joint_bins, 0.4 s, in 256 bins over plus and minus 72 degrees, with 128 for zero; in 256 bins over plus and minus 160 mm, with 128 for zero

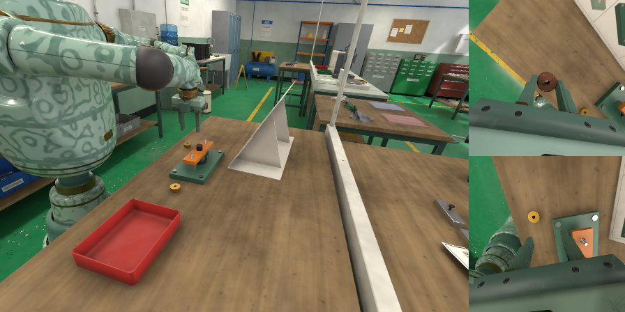R joints 91 -3 -97 85 -124 93 -14, 408 107 104, 3 9 -100, 97 -26 0, 51. L joints 74 73 -74 126 93 -99 -81, 438 337 143, 33 8 -94, 25 -97 0, 35. Torso joints 355. Base. Camera 523 -742 425, 6 89 -46, 100 -4 6

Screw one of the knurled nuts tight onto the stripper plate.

123 110 121 106 130 130 122 119 128 128 128 128 128 128 128 59 128 128 128 128
